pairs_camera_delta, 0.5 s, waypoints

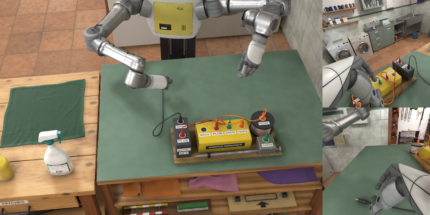R 4 -125 1980, 10 7 99, 99 5 -10, 8, tips 17 34 122, 18 68 123, 7 47 80, -11 44 72. L 328 -147 1677, -33 59 73, 13 -74 66, 11, tips 16 -31 122, 18 -70 124, 7 -47 80, -11 -43 71. Base. Camera 1459, -4 -67 -74

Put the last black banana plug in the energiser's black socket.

R: position x=+3 y=-6 z=+27 rotation rx=-0.1 ry=+0.0 rz=+0.1 grip=+3 thumb thumb_x=+0 thumb_y=-3 thumb_z=+0 index index_x=+0 index_y=+2 index_z=+0 middle middle_x=+0 middle_y=+0 middle_z=+0 ring ring_x=+0 ring_y=+0 ring_z=+0 | L: position x=-1 y=+0 z=+0 rotation rx=-0.2 ry=+0.5 rz=-0.1 grip=-1 thumb thumb_x=+0 thumb_y=+0 thumb_z=+0 index index_x=+0 index_y=+0 index_z=+0 middle middle_x=+0 middle_y=+0 middle_z=+0 ring ring_x=+0 ring_y=+0 ring_z=+0 | base forward=-1 left=+0 turn_left=+0.0
